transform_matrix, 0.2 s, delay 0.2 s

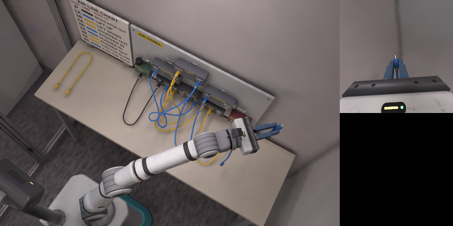R 542 -469 1479, 72 -70 3, -70 -72 -1, 13. Base. Camera 12 -357 2536, 35 17 -92, 53 -85 4
matrix: -0.025 -0.698 0.715 0.542 0.015 -0.716 -0.698 -0.469 1.000 -0.007 0.028 1.479; gripper: 0.013
base: 0.000 0.000 0.000

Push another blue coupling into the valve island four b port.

matrix: -0.025 -0.698 0.715 0.542 0.015 -0.716 -0.698 -0.469 1.000 -0.007 0.029 1.480; gripper: 0.000
